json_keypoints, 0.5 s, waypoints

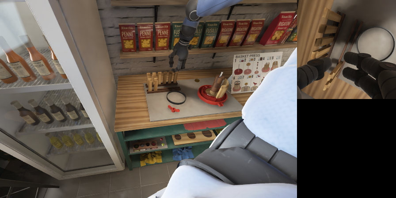R 629 -621 233, 24 -5 -97, -96 12 -24, 20, tips 0 -38 176, 15 4 174, -15 4 174. Base. Camera 122 -54 638, 60 -41 -68, -57 -82 0
{"arm": {"points": [600.3, -615.2, 349.8, 647.9, -623.1, 238.1, 609.6, -618.3, 228.6], "thumb": [0.0, -38.3, 176.4], "index": [15.2, 4.3, 173.5], "middle": [-15.2, 3.6, 173.6]}, "base": [0.0, 0.0, 0.000]}

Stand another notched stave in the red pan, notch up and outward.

{"arm": {"points": [673.7, -510.8, 280.8, 716.0, -533.2, 169.0, 682.3, -516.5, 159.7], "thumb": [0.0, -37.5, 177.1], "index": [15.2, 4.4, 173.5], "middle": [-15.2, 3.7, 173.6]}, "base": [-0.1, 0.0, -0.001]}
